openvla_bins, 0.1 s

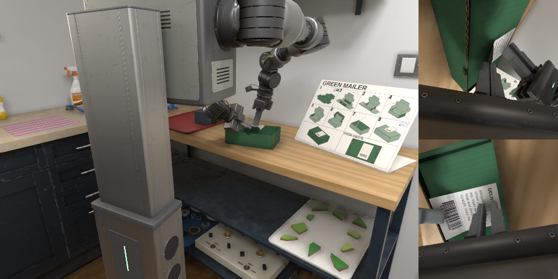R 218 -81 1261, -19 87 45, 44 -33 83, 10. L 171 -59 1192, 72 31 62, 23 -95 21, 0. Base. Camera 429, -3 -94 -33

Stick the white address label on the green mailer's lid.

128 129 129 128 128 127 23 128 128 128 128 128 128 0 128 128 128
